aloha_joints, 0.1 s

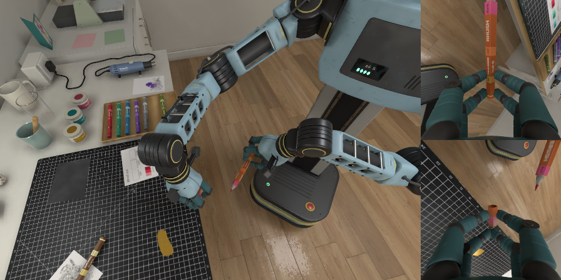R joints 54 37 -39 68 67 -99 -83, 564 -278 828, -2 25 -97, -18 95 25, 7, tips 19 -9 130, 19 15 131, -19 4 130, -19 -5 130. L joints 35 -10 -57 90 -141 86 -21, 363 -208 828, -1 -53 -85, 1 -85 53, 7, tips 19 11 130, 19 -12 130, -19 -12 131, -19 11 130. Torso joints 630. Camera 691 -136 1378, -47 -32 -82, -54 84 -2
[0.604, -0.167, -0.991, 1.574, -2.457, 1.493, -0.369, 0.06, 0.019, 0.011, 0.130, 0.019, -0.012, 0.130, -0.019, -0.012, 0.131, -0.019, 0.011, 0.130, 0.945, 0.640, -0.689, 1.184, 1.178, -1.720, -1.453, 0.06, 0.019, -0.009, 0.130, 0.019, 0.015, 0.131, -0.019, 0.004, 0.130, -0.019, -0.005, 0.130, 0.630]

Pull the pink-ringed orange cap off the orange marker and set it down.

[0.604, -0.167, -0.991, 1.575, -2.457, 1.493, -0.369, 0.00, 0.019, -0.015, 0.114, 0.019, 0.029, 0.096, -0.019, 0.029, 0.096, -0.019, -0.029, 0.099, 0.985, 0.694, -0.762, 1.199, 1.073, -1.734, -1.584, 0.00, 0.019, 0.019, 0.112, 0.019, -0.030, 0.095, -0.019, -0.033, 0.095, -0.019, 0.034, 0.094, 0.630]
